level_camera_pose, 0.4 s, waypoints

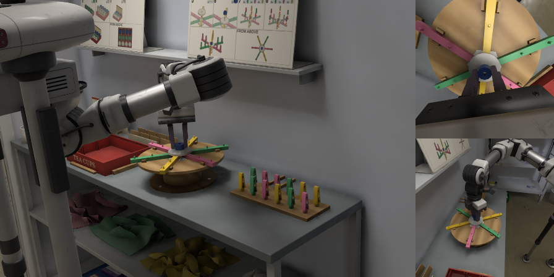R -125 523 1577, 0 100 1, -100 0 -3, 28. Base. Camera 642, -2 31 95, 100 7 0
R469631644500600501400500497028 B500500500

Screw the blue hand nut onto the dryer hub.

R469633644500600501408500538000
